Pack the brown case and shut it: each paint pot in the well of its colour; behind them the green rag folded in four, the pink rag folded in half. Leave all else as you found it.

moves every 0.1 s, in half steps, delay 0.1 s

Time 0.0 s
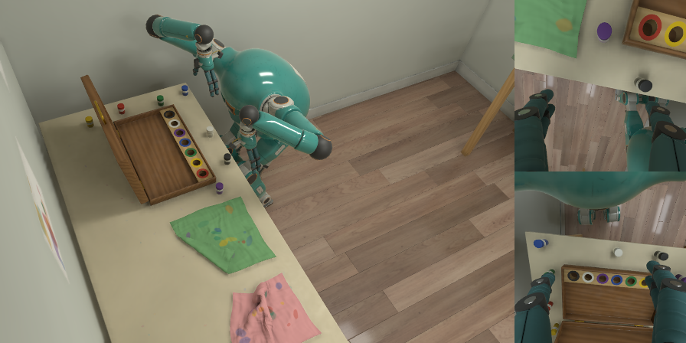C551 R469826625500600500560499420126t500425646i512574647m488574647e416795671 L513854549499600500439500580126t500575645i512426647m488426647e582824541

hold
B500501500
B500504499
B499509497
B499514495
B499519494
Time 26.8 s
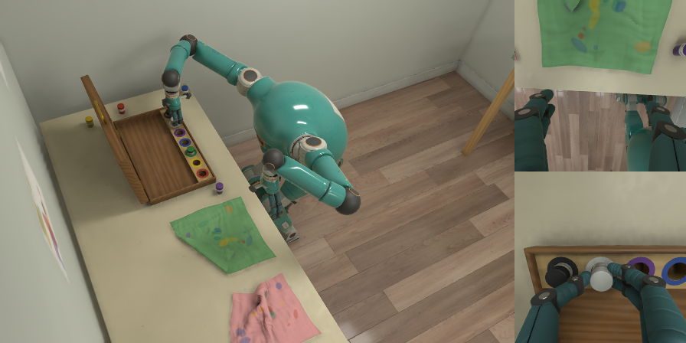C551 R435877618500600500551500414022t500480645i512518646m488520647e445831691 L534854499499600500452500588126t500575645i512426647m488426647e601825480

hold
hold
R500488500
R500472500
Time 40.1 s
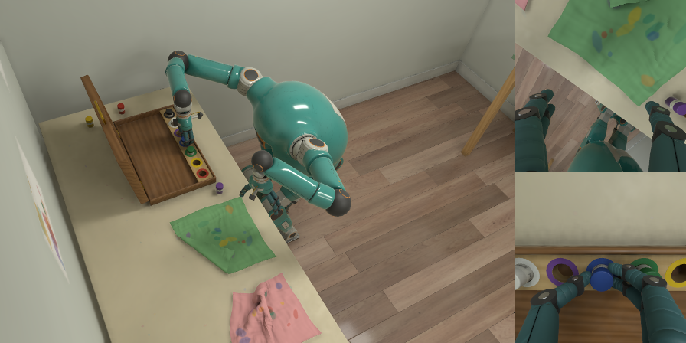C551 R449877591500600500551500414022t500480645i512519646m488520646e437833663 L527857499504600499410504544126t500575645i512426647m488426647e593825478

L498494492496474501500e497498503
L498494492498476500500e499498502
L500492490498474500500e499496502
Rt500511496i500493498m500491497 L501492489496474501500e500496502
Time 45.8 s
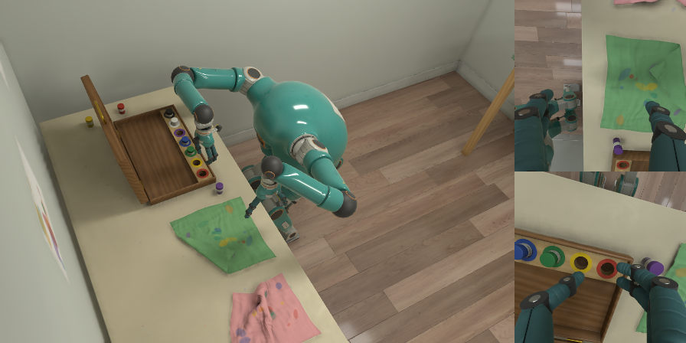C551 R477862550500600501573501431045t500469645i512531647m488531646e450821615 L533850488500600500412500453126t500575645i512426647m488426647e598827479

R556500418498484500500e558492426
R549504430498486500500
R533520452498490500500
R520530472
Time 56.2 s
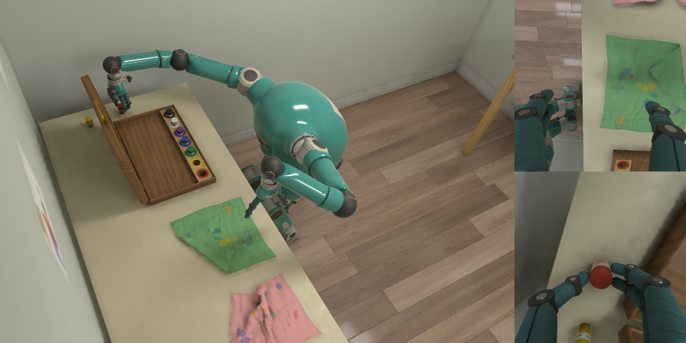C551 R372879636500600500581500441027t500478645i512522646m488522646e437835670 L533850488500600500412500453126t500575645i512426647m488426647e599827479

Rt500499500i500501500m500495500
Rt500503499i500498499m500498499
Rt500508497i500494498m500495498
Rt500511496i500493498m500495498
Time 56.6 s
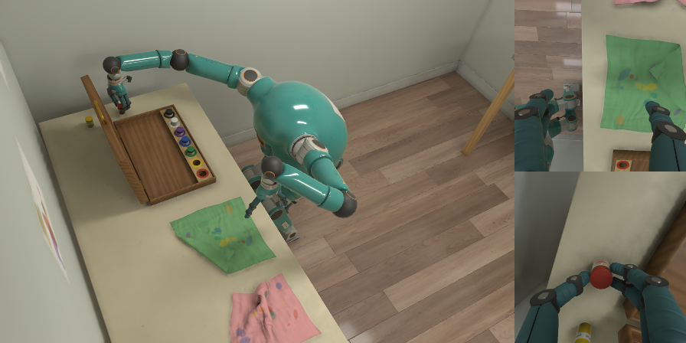C551 R372879636500600500581500441025t500478646i512521647m488520647e437835670 L533850488500600500412500453126t500575645i512426647m488426647e599827479

R500496500
R500480500t500509497m500494498e501484498 Le500500500
R500462500i500493498
R501440498 L500500500
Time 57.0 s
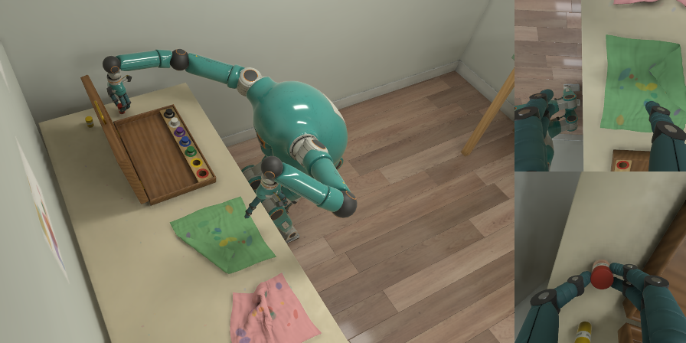C551 R372876636500600500581500441023t500480645i512521646m488520646e437833668 L533850488500600500412500453126t500575645i512426647m488426647e599827479

R506428492
R520438483
R538460470
R556482453
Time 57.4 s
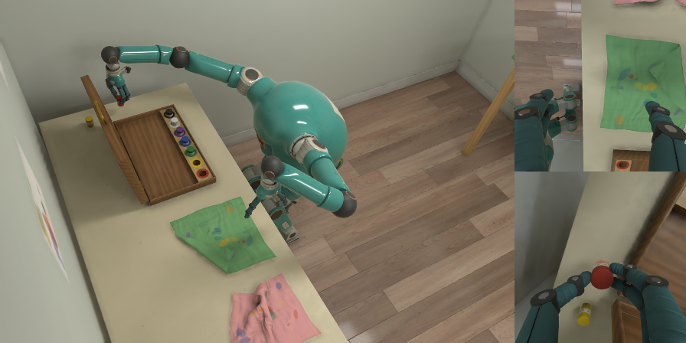C551 R375863634500600500581500441023t500480645i512521646m488520646e438828667 L533850488500600500412500453126t500575645i512426647m488426647e598827479

R571494437e507496527
R580500431
R583500430t500510497i500492498m500493498
R583500428t500511497i500491498m500492498
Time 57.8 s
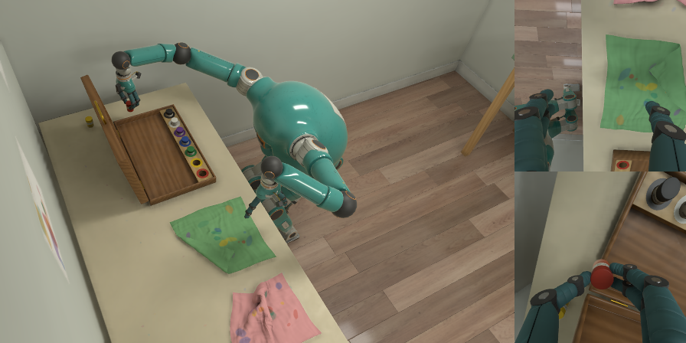C551 R388861622500600501581501441023t500480645i512521646m488520646e439827671 L533850488500600500412500453126t500575645i512426647m488426647e598827479

R583500428498500499500t500512496i500490497m500491497
R583502428e498494482
R583502428e498492474
R583500428e497494464
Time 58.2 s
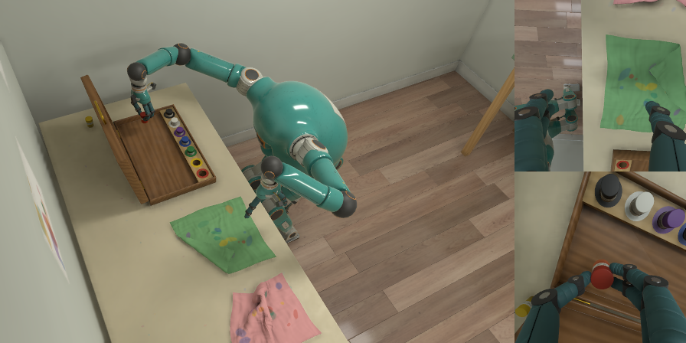C551 R406861606500600500581500441022t500481645i512520646m488520646e439827669 L533850488500600500412500453126t500575645i512426647m488426647e598827479

R583500428e496498458
R583498428e498494451
R581498428e501486446
R581500428e507474445
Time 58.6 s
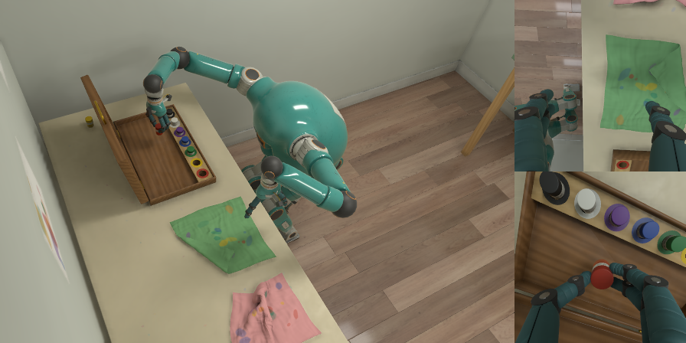C551 R424861590500600500581500441022t500481645i512520646m488520646e438826660 L533850488500600500412500453126t500575645i512426647m488426647e598827479

R583500428e510472442
R583500430
R582500430
R581500428
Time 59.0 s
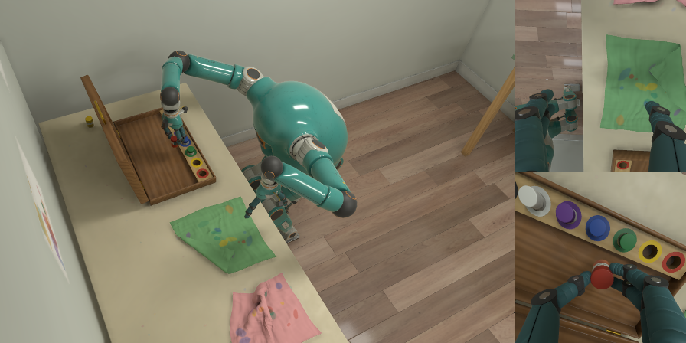C551 R442861574500600500581500441022t500481645i512520646m488520646e440821646 L533850488500600500412500453126t500575645i512426647m488426647e598827479

R581500428e522490422
R582500430e528486423
R578500433e531488426
R564506443e528494439
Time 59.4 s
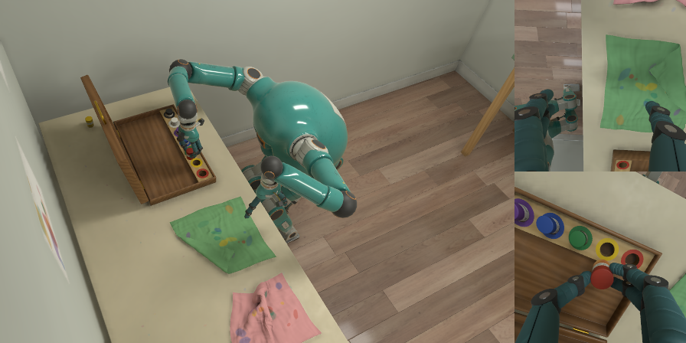C551 R460862558500600501581500441022t500481645i512520646m488520646e444819629 L533850488500600500412500453126t500575645i512426647m488426647e598827479

R547516457
R527532477
R512540491
R504532499
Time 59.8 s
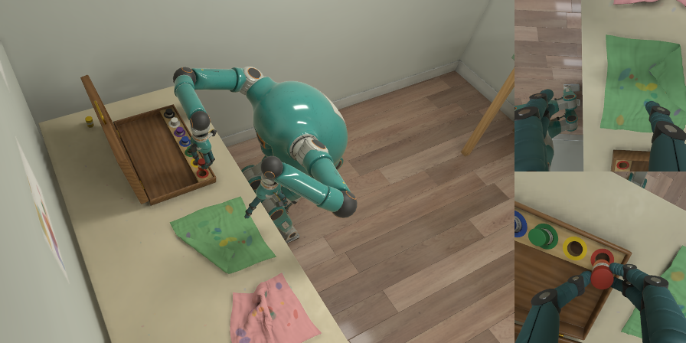C551 R471865549500600501581500441022t500481645i512520646m488520646e448819619 L533850488500600500412500453126t500575645i512426647m488426647e598827479

R500516500498500500500
hold
hold
hold
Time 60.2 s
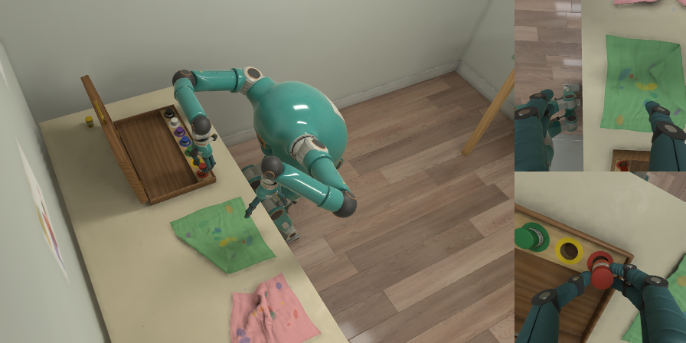C551 R471870548500600500581500441022t500481645i512520646m488520646e448822619 L533850488500600500412500453126t500575645i512426647m488426647e598827479

R499504502
R500510506
R499516504
R500520502
R500520500
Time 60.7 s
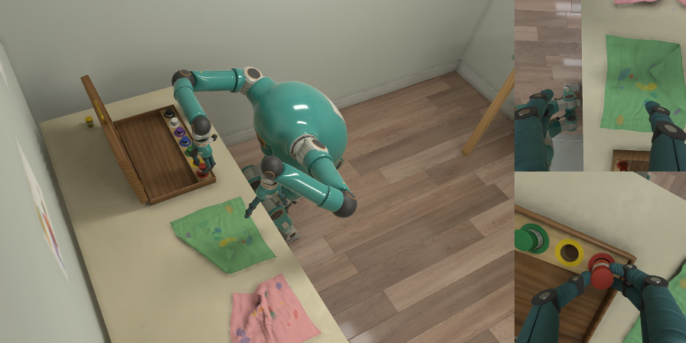C551 R471872549500600500581500441022t500481645i512520646m488520646e447824619 L533850488500600500412500453126t500575645i512426647m488426647e599827479

R500520500
R500520500
R500520500
R500512500
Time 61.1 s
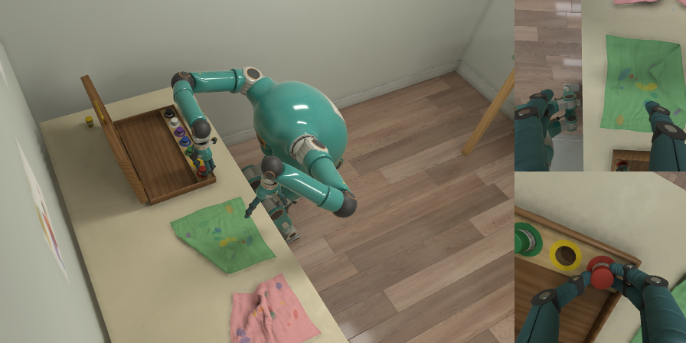C551 R471877549500600500581500441022t500481645i512520646m488520646e446826619 L533850488500600500412500453126t500575645i512426647m488426647e599827479

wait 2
Rt500506498i500495499m500495499
Rt500501500i500499500m500499500
R500500500t500499500i500502500m500502500
R500496500t500497500i500503500m500503500
R500486500t500496500i500504500m500504500
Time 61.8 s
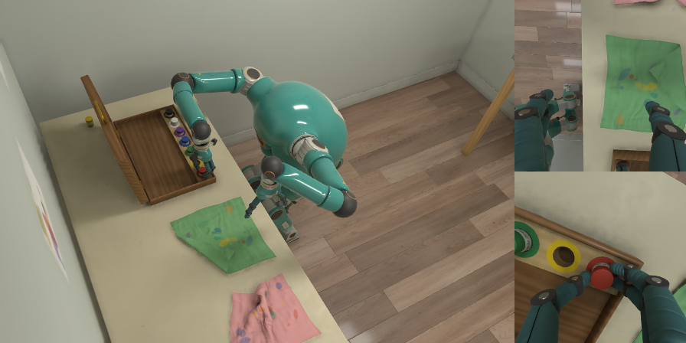C551 R471877549500600500581500441025t500479645i512522647m488521646e446826619 L533850488500600500412500453126t500575645i512426647m488426647e599827479

R500472500t500501500i500499500m500499500
R500454500t500492500i500507500m500507500e509470502
R500440500t500491500i500507500m500507500
R500434500m500507500
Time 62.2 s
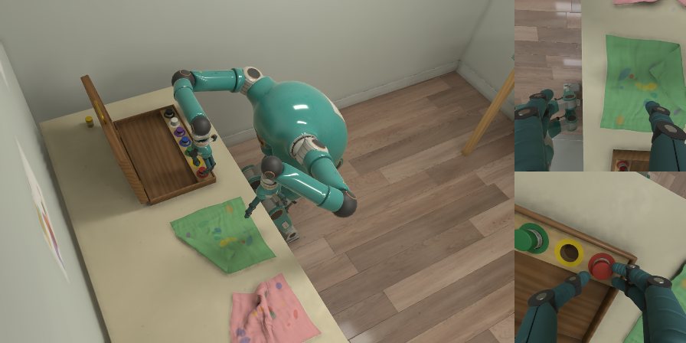C551 R471870549500600500581500441034t500474646i512526647m488525646e447823619 L533850488500600500412500453126t500575645i512426647m488426647e599827479

R500440500
R500454500m500502500
R500468500
R500484500
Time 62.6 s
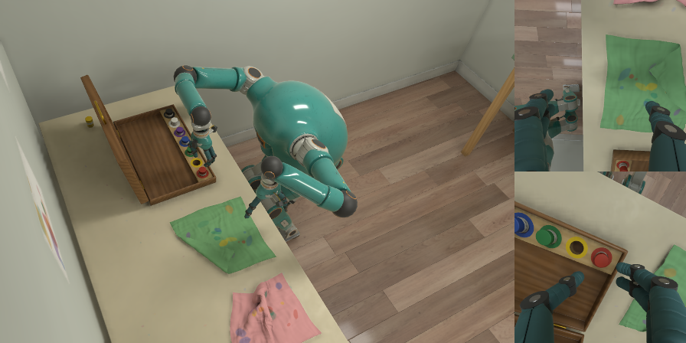C551 R471858549500600500581500441045t500468645i512531647m488530647e449817619 L533850488500600500412500453126t500575645i512426647m488426647e599827479

hold
hold
hold
B505495500
B514488500
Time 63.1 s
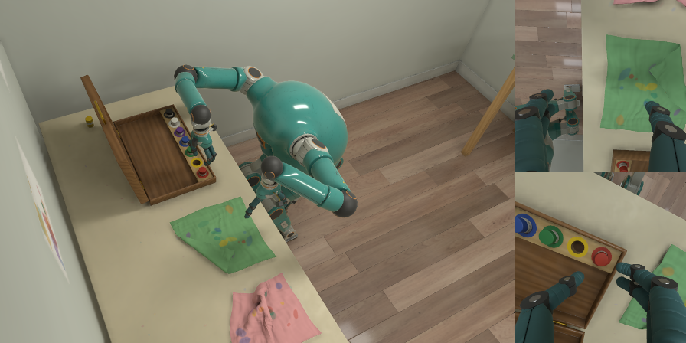C551 R471856549500600500581500441046t500468645i512531647m488531647e449816619 L532850488500600500412500453126t500575645i512426647m488426647e598827479

B524481501
B532475501
B536470500
B538469500
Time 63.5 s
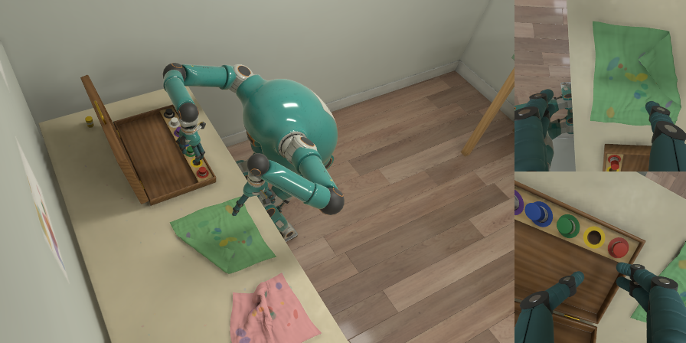C551 R457857551500600500581500441046t500468645i512531647m488531647e438816621 L519850490500600500412500453126t500575645i512426647m488426647e587827481

B536470501
B532474501
B525479500
B516487500
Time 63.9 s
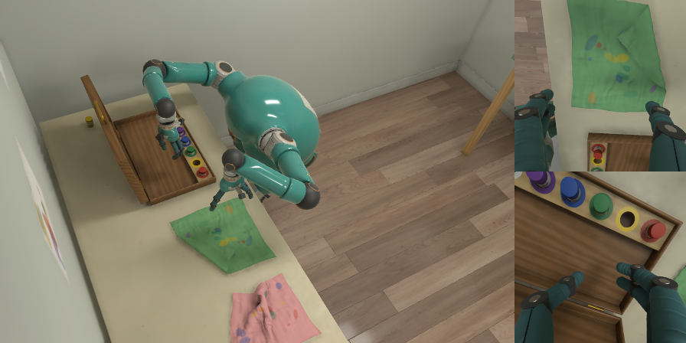C551 R436857556500600500581500441046t500468645i512531647m488531647e415816625 L498850494500600500412500453126t500575645i512426647m488426647e564827486

hold
hold
hold
hold
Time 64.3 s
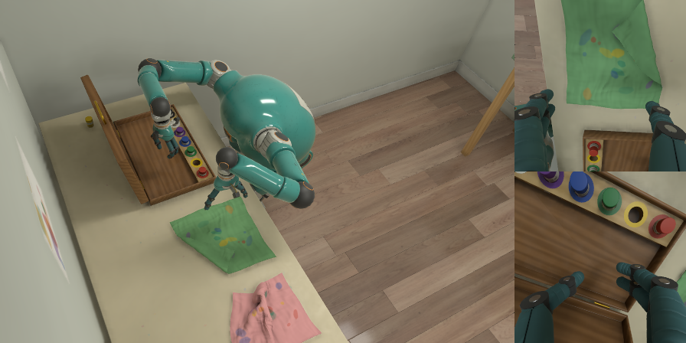C551 R435857556500600500581500442046t500468645i512531647m488531647e413816626 L497850495500600500412500453126t500575645i512426647m488426647e563827486

hold
hold
hold
R489500515500494500500
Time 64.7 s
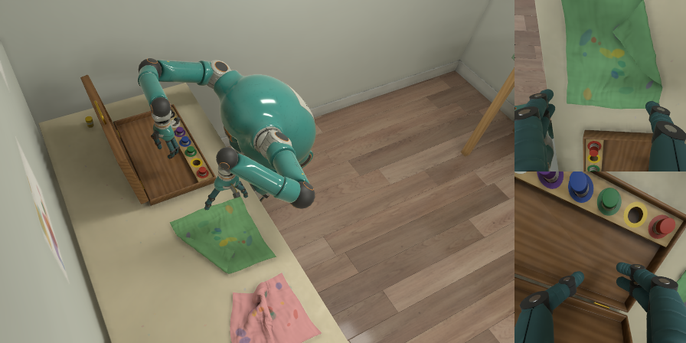C551 R435857556500600500581500442046t500468645i512531647m488531647e413816626 L496850495500600500412500453126t500575645i512426647m488426647e563827486

R476502535498488500500
R459502558496482501500
R448502573496476499500
R441504585498472499500e464516596
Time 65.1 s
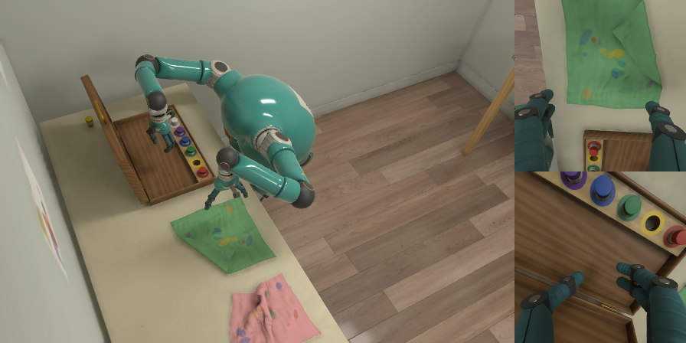C551 R428857565499600497587499450046t500468645i512531647m488531647e409817633 L496850495500600500412500453126t500575645i512426647m488426647e562827486

R436504590498472500500e471514600
R434504591496470501500e477518607
R436504590496470501500e484522603
R436504590498470500500e494518600
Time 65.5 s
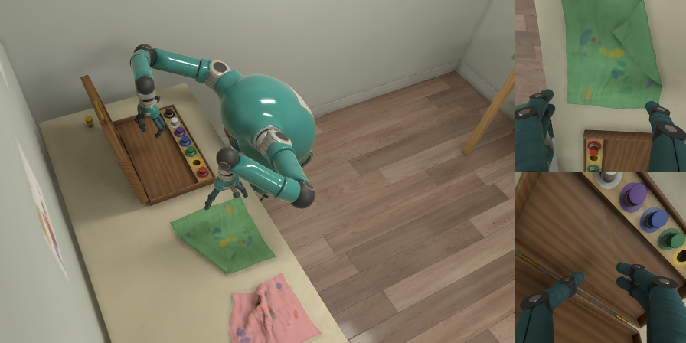C551 R414858584500600494596498471046t500468645i512531647m488531647e402821656 L496850495500600500412500453126t500575645i512426647m488426647e563827486

R434502591498470500500
R434502591496470501500
R434502591496470501500
R436504590498470500500
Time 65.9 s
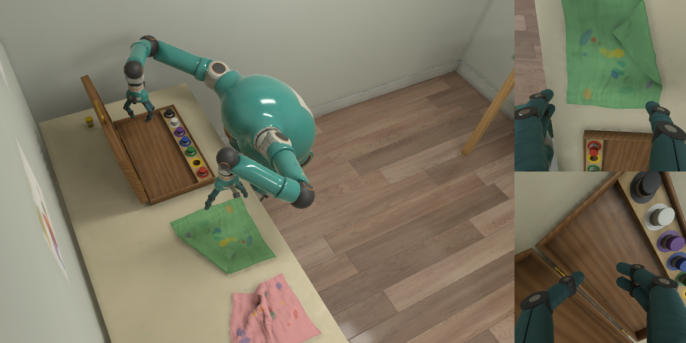C551 R400859605501600491600498493046t500468645i512531647m488531647e403826678 L496850495500600500412500453126t500575645i512426647m488426647e562827486

R436504590498470500500e527506582
R434504589496470501500
R431502585496470501500
R420504567496472501500
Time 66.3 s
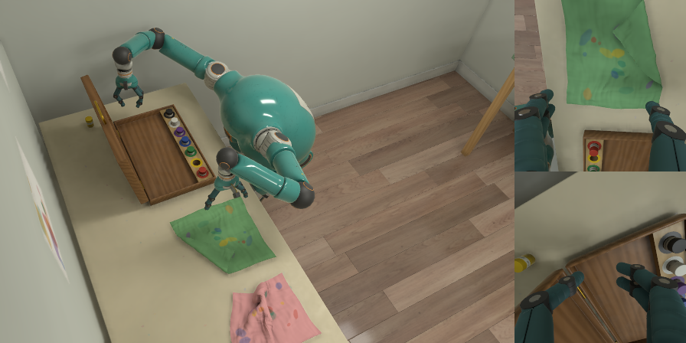C551 R384859627503599488598499518046t500468645i512531647m488531647e409828698 L496850495500600500412500453126t500575645i512426647m488426647e562827486

R410506545498476500500
R403506508500482500500
R399506474500490502500
R401506451500496502500e463500402
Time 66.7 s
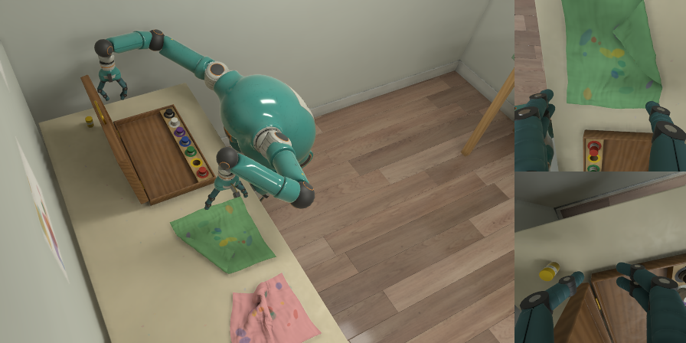C551 R366860631505599487595499531046t500468645i512531647m488531647e408830695 L496850495500600500412500453126t500575645i512426647m488426647e562827486

R406504439e470492388
R419504440
R429506446
R448516457
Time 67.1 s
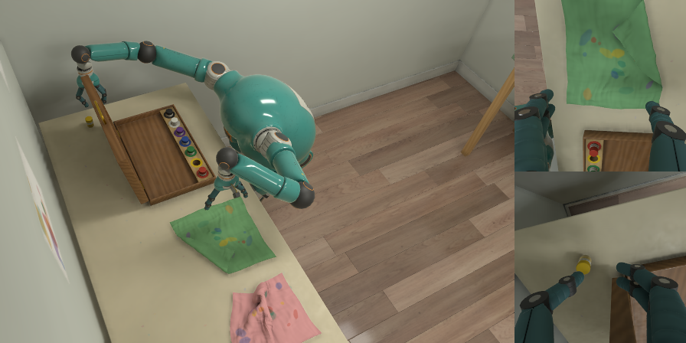C551 R347862620506599487595499531046t500468645i512531647m488531647e401830673 L496850495500600500412500453126t500575645i512426647m488426647e562827486

R469530468
R483526482
R494514491
R499506496
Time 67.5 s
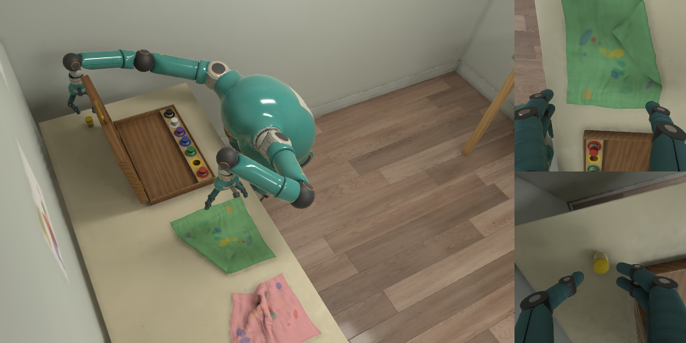C551 R341867615505599487595499531046t500468645i512531647m488531647e400831659 L496850495500600500412500453126t500575645i512426647m488426647e562827486

hold
hold
R503512495t500502500i500498500m500498500
R506526490t500503500
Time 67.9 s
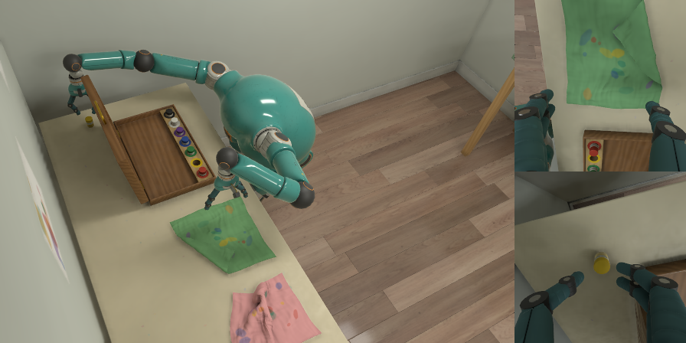C551 R341868614505599487595500531045t500468645i512531647m488531647e399832659 L496850495500600500412500453126t500575645i512426647m488426647e562827486

R506538490t500507499i500495499m500495499
R502542493t500505500i500495500m500495500
R501538498t500505500i500495500
R500530500t500504500i500496500m500496500
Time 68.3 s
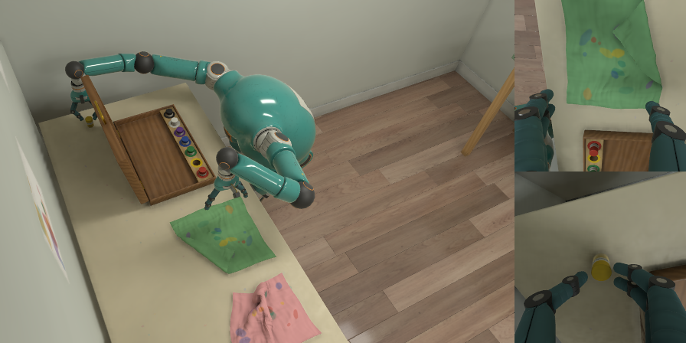C551 R342877613505599487595500531034t500474645i512525646m488526646e399837662 L496850495500600500412500453126t500575645i512426647m488426647e562827486

R500518500t500504500i500495500m500496500
Rt500504500i500496500m500496500
Rt500504500i500496500m500496500
Rt500502500i500499500m500496500
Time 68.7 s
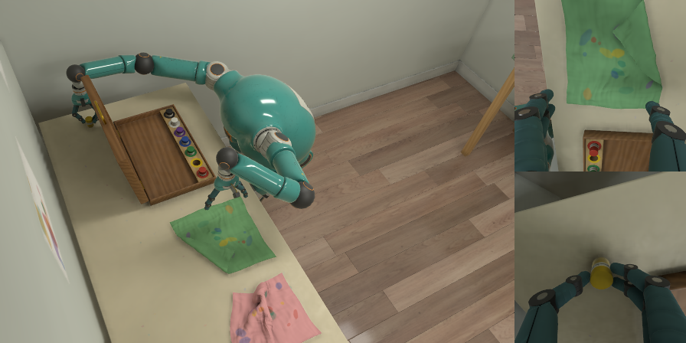C551 R342879613505599487595500531026t500478645i512522646m488522646e398838663 L496850495500600500412500453126t500575645i512426647m488426647e562827486

Rt500499500i500501500m500496500
Rt500501500i500499500m500499500
Rt500507498i500495499m500497499
Rt500511497i500492498m500495498
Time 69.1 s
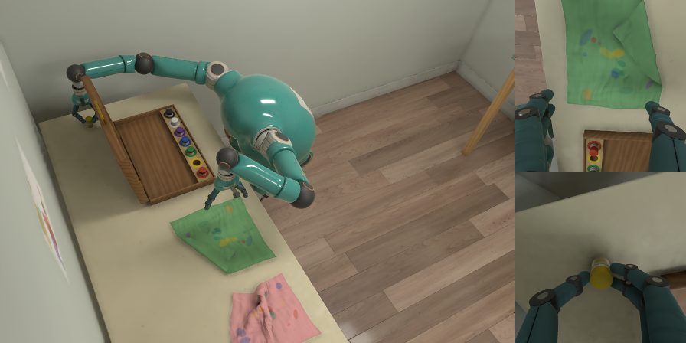C551 R342879613505599487595500531026t500478646i512522647m488520647e398838663 L496850495500600500412500453126t500575645i512426647m488426647e562827486

R500496500t500507498i500495499m500496499
R501482504t500507497i500494498m500495498
R501464506t500508497i500493498m500494498
R507444513
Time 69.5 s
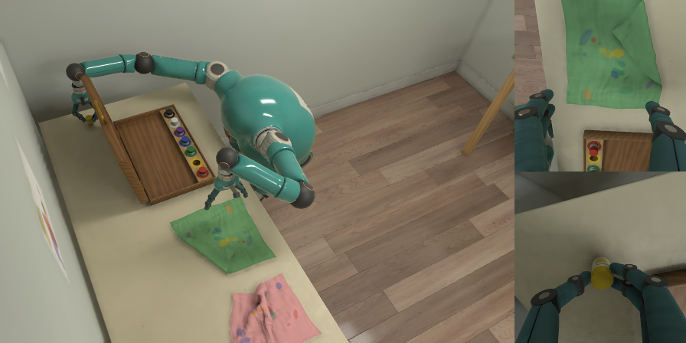C551 R342876613505599487595500531023t500480645i512521647m488520646e399837663 L496850495500600500412500453126t500575645i512426647m488426647e562827486

R517434520t500509497i500492498m500493498e506464523 Le500500500
R539446532
R562466540t500510497
R580482548i500491498m500492498
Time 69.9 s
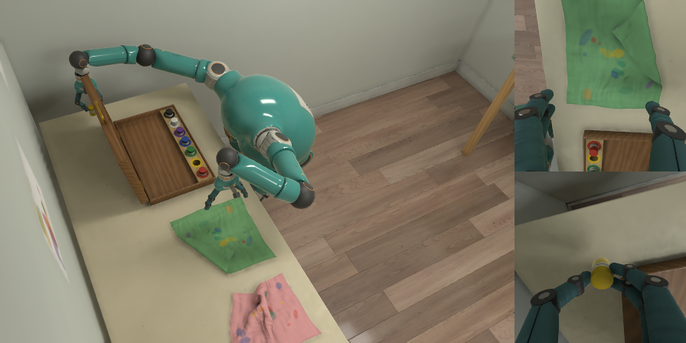C551 R348864619504599487595500531023t500480645i512520647m488519646e400831668 L496850495500600500412500453126t500575645i512426647m488426647e562827486

R593490549t500512496i500490497
R600494539500502498500m500491497
R603494524500506498500e532490577
R602496495500514498500e525488551
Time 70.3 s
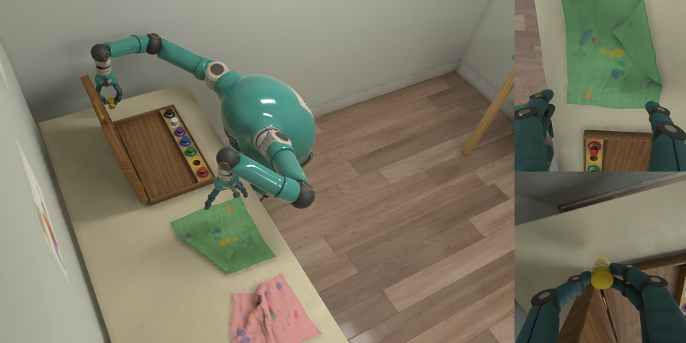C551 R371862628503599487596501529022t500481645i512520647m488519646e407831694 L496850495500600500412500453126t500575645i512426647m488426647e562827486

R601498467500520498500e511490518
R594500448500522498500e498492490
R589498436500522498500e490494476
R588500433500524498500e484494463
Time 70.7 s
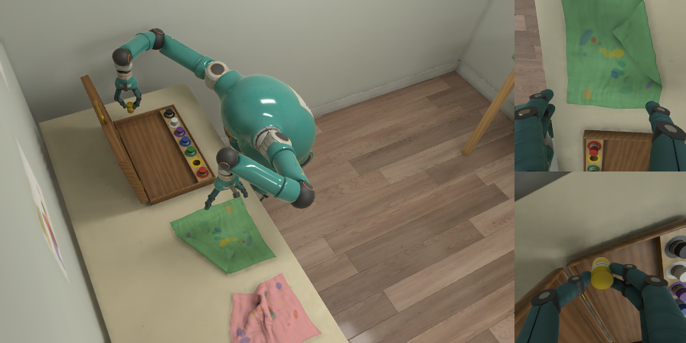C551 R389861620501599487599501516022t500480645i512520647m488519646e408829696 L496850495500600500412500453126t500575645i512426647m488426647e562827486

R586500433500524498500e483494455
R585500435500524498500e483492447
R585500435498526499500e484488438
R587500435498526500500e486484429
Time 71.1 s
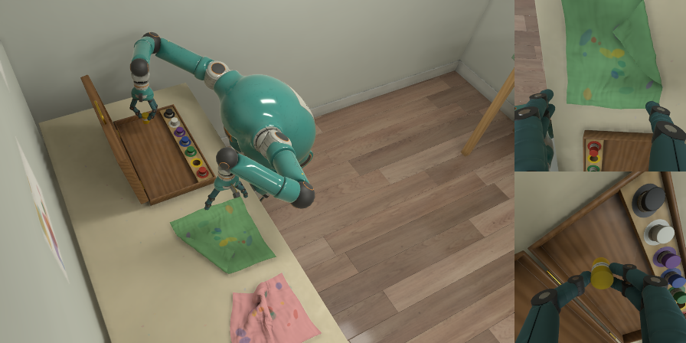C551 R408861605499599486600500498022t500480645i512520647m488519646e404827686 L496850495500600500412500453126t500575645i512426647m488426647e562827486

R587500435500524500500e490478420
R587500435500524498500
R585498435500524498500
R585498435500524500500
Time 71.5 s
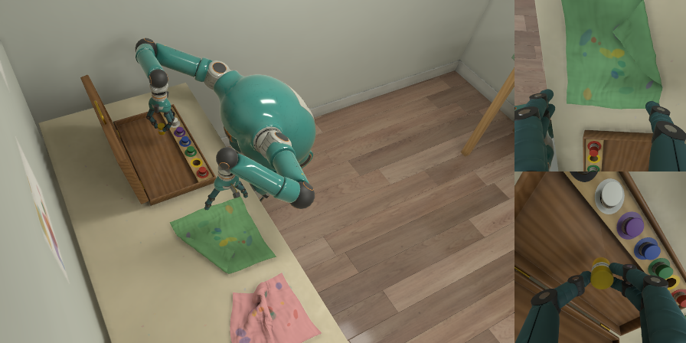C551 R429861589497599487597500477022t500480645i512520647m488519646e402822663 L496850495500600500412500453126t500575645i512426647m488426647e562827486

R585500435500526500500
R585500435498526499500e525470403
R585500435498524499500e532470405
R583500438500524500500e540470405
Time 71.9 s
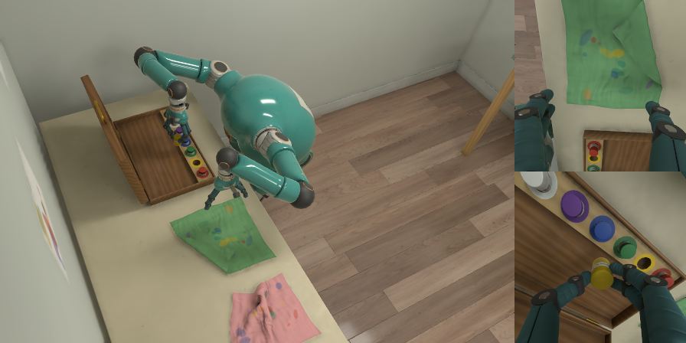C551 R445861576494599487592500461022t500480645i512520647m488519646e405818646 L496850495500600500412500453126t500575645i512426647m488426647e562827486

R582502440500522500500
R568506450498518499500
R549516463498514499500
R528530479498508500500
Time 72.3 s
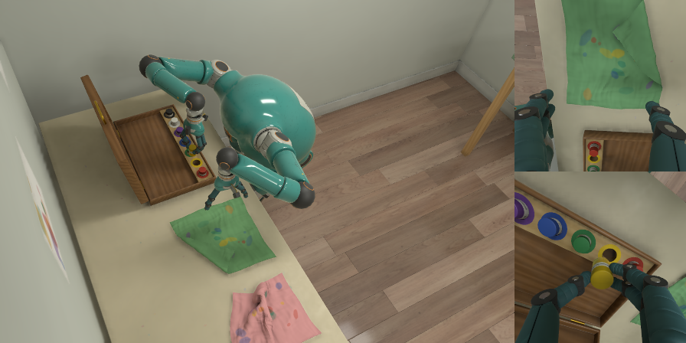C551 R461863564493599488585500448022t500481645i512520647m488519646e414813627 L496850495500600500412500453126t500575645i512426647m488426647e562827486

R512540491500504500500
R501530498
R500514500
hold
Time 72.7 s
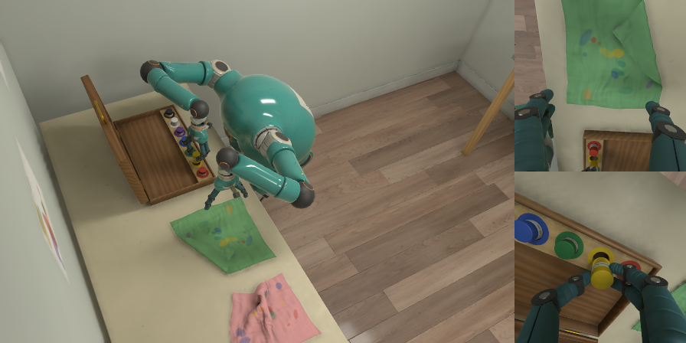C551 R464869562492599489584500445022t500480645i512520647m488519646e416815622 L496850495500600500412500453126t500575645i512426647m488426647e562827486

R500502500
hold
hold
R501504504
R503510505
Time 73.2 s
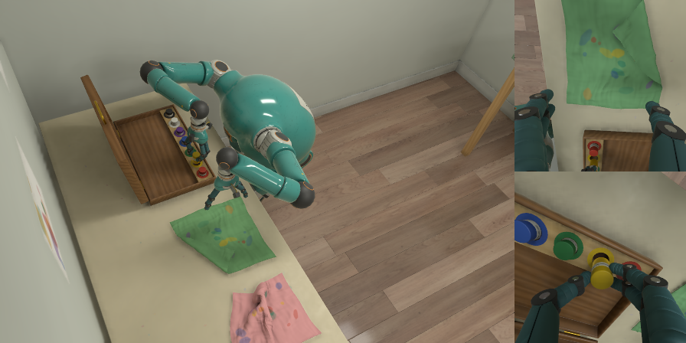C551 R464870562492599489584500445022t500480645i512520647m488519646e415816622 L496850495500600500412500453126t500575645i512426647m488426647e562827486

R501516504
R500518502
R500520500e498504500
R502522500
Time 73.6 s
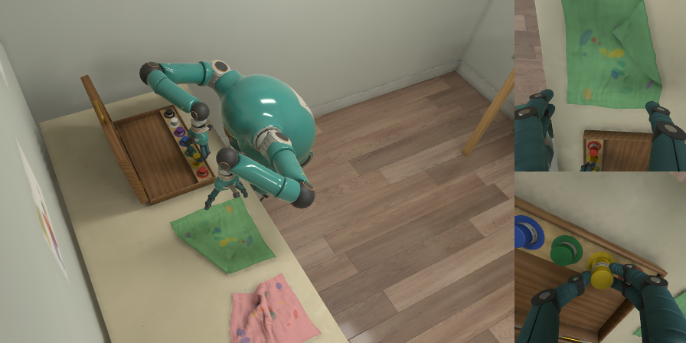C551 R464873563492599489584500445022t500481645i512520647m488519646e415817622 L496850495500600500412500453126t500575645i512426647m488426647e562827486

R500520500
R500520500
hold
R500504500
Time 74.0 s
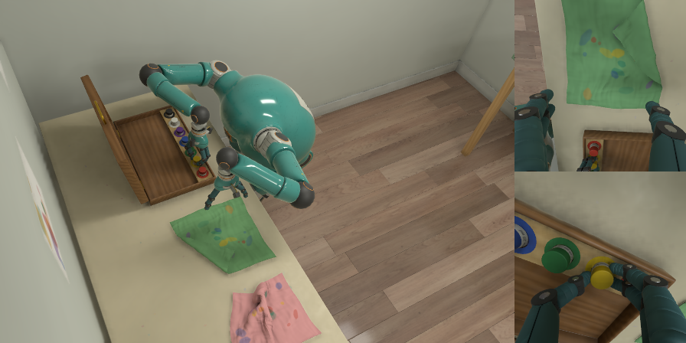C551 R464877563492599489584500445022t500480645i512520646m488519646e414819621 L496850495500600500412500453126t500575645i512426647m488426647e562827486

hold
hold
Rt500506498i500495499m500496499
R500500500t500499500i500499500m500499500
R500498502t500499500i500502500m500501500
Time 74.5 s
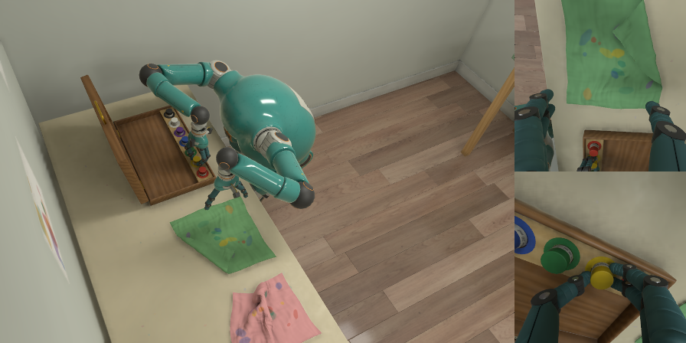C551 R464877563492599489584500445023t500480645i512520647m488519646e414819621 L496850495500600500412500453126t500575645i512426647m488426647e562827486

R500496502t500498500i500503500m500503500
R500484500t500497500i500504500m500504500
R500470498t500501500i500500499m500501500
R500454498t500492500i500507500m500508500
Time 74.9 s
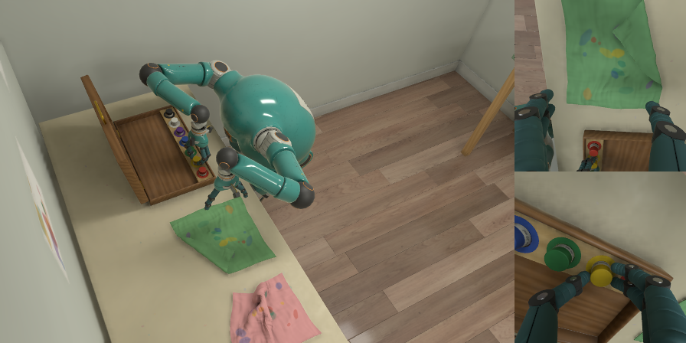C551 R464875563492599489584500445029t500477646i512524647m488522646e414818621 L496850495500600500412500453126t500575645i512426647m488426647e562827486

R500442500t500491500i500507500m500508500
R500436500
R500440500e512468507
R500452500i500502500e510472508
